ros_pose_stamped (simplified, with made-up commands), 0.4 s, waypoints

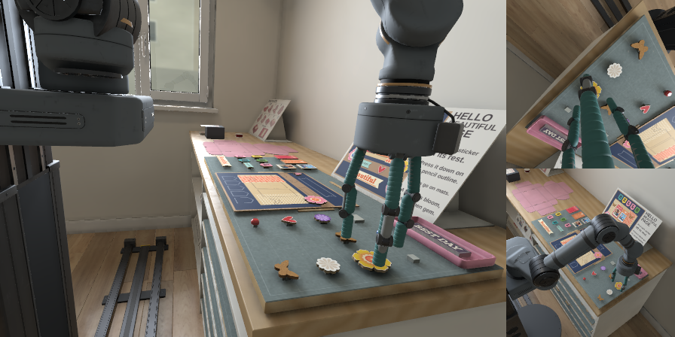R 498 -259 60, 0 0 -100, -100 0 0, 72. Base. Camera 218 -561 251, 26 93 -25, 97 -25 7
pose: {position: {x: 0.4978, y: -0.2588, z: 0.0601}, orientation: {x: 0.707, y: -0.707, z: 0.003, w: 0.000}}
gripper: {position: 0.0715}
base: {forward: 0.0000, left: 0.0000, turn_left: 0.000}

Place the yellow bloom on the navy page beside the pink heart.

pose: {position: {x: 0.4990, y: -0.2593, z: 0.0417}, orientation: {x: 0.712, y: -0.703, z: -0.001, w: 0.002}}
gripper: {position: 0.0635}
base: {forward: 0.0000, left: 0.0002, turn_left: 0.000}
